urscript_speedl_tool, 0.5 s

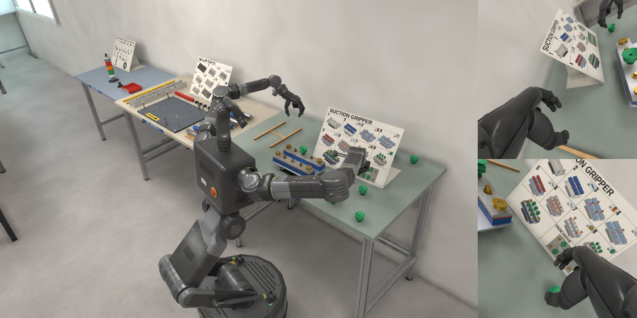R 439 1130 1457, 0 100 0, 46 0 89, 54, tips 15 12 124, 23 81 125, 6 81 125, -10 40 66, -21 39 59. L 208 1024 1945, 1 100 -1, -97 1 24, 47, tips 15 -16 124, 24 -77 125, 6 -77 125, -10 -41 66, -22 -40 59. Base. Camera 2066, -6 55 83, 99 11 0

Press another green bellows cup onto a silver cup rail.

speedl(in_tool([-0.071, -0.025, 0.043, 0.00, 0.01, 0.03]), a=5) # right
rq_move(109) # right
set_thumb([0.000, 0.000, 0.000]) # right
set_index([0.000, 0.000, 0.000]) # right
set_middle([0.000, 0.000, 0.000]) # right
set_ring([0.000, 0.000, 0.000]) # right
set_little([0.000, 0.000, 0.000]) # right
speedl(in_tool([0.001, -0.001, 0.000, 0.00, 0.00, 0.00]), a=5) # left
rq_move(131) # left
set_thumb([0.000, 0.000, 0.000]) # left
set_index([0.000, 0.000, 0.000]) # left
set_middle([0.000, 0.000, 0.000]) # left
set_ring([0.000, 0.000, 0.000]) # left
set_little([0.000, 0.000, 0.000]) # left
set_base([0.000, 0.000, 0.000])
